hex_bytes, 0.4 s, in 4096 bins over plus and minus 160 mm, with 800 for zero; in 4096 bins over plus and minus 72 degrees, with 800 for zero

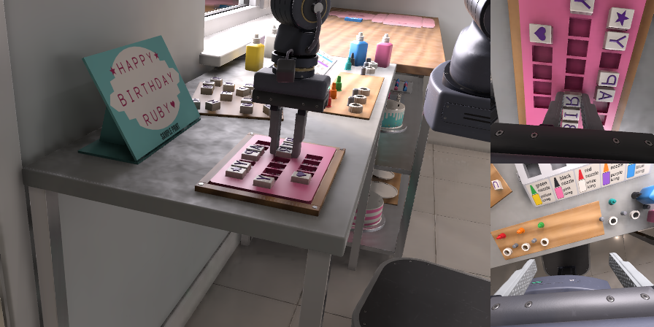R 327 52 1337, 0 100 0, 48 0 88, 110. L 84 296 778, 0 100 0, -95 0 31, 25. Camera 322, 2 39 92, 100 -6 0

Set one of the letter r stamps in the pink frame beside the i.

800800800800800800000800800800800800800A34
